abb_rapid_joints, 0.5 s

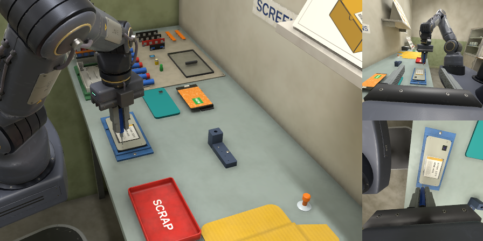R joints 61 21 81 134 -46 61 -43, 294 -197 87, 0 0 -100, 100 5 0, 12. L joints 20 38 1 109 53 89 -148, 371 100 163, -21 -98 0, -98 21 0, 94. Torso joints 499. Base. Camera -14 -908 640, 46 68 -58, 83 -55 1
T_ROB_R: MoveAbsJ [61.0,20.7,81.2,133.5,-46.0,61.2,-42.6], vmax, fine, tool0;
T_ROB_R: g_MoveTo 12.1;
T_ROB_L: MoveAbsJ [20.0,37.6,1.4,109.5,53.0,88.7,-148.0], vmax, fine, tool0;
T_ROB_L: g_MoveTo 93.6;
Set_torso [498.7];
Set_base [0.0,0.0,0.0];

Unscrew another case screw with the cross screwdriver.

T_ROB_R: MoveAbsJ [58.4,21.9,77.9,134.2,-48.0,60.0,-40.0], vmax, fine, tool0;
T_ROB_R: g_MoveTo 0.3;
Set_base [-0.1,-0.1,0.0];
